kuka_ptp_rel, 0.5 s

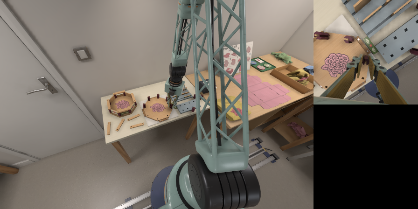R joints 15 42 133 1 5 29, 567 -148 60, 0 0 -100, -71 -71 0, 21. Torso joints 163. Camera 51 183 807, 59 -23 -78, -36 -93 0

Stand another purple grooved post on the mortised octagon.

PTP_REL {A1 -0.01, A2 -0.04, A3 0.00, A4 0.02, A5 0.08, A6 0.00}
GRIP(38.4)
